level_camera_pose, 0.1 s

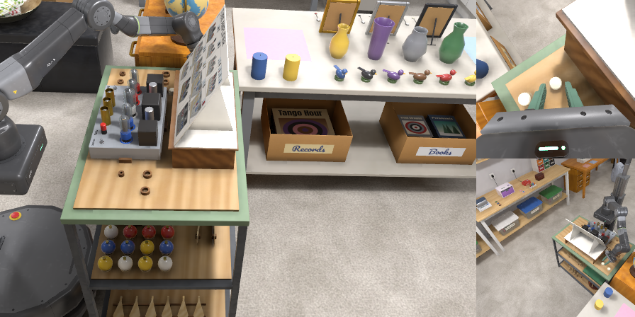R -33 1022 1557, 45 86 -23, -46 0 -89, 38. Base. Camera 1068, 5 68 73, 100 -7 0
R492755639545586477454500411038 B500500500

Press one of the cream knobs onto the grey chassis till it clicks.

R494759638
